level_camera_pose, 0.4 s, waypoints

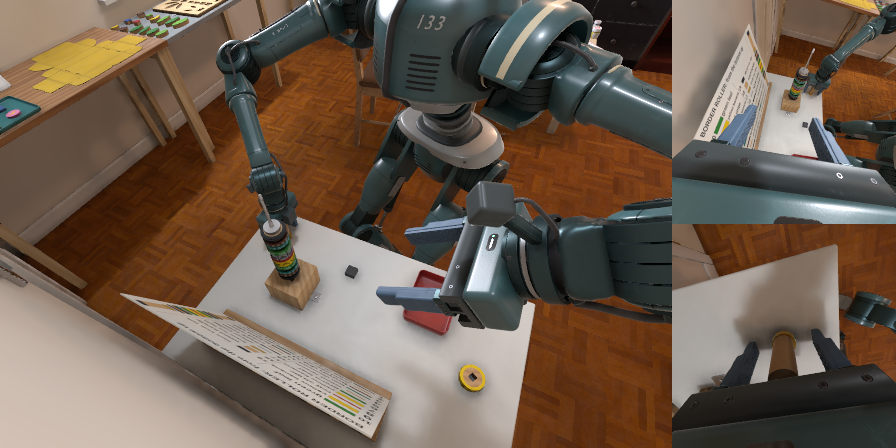R -198 709 529, 0 100 1, 46 -1 89, 74. L 50 319 188, -70 61 37, 47 1 88, 74. Base. Camera 728, -7 79 61, 100 8 0
R450677382500600501546499589074 L513580297430561537547501588074 B500500500

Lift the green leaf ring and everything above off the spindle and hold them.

R449655381505600496562499578074
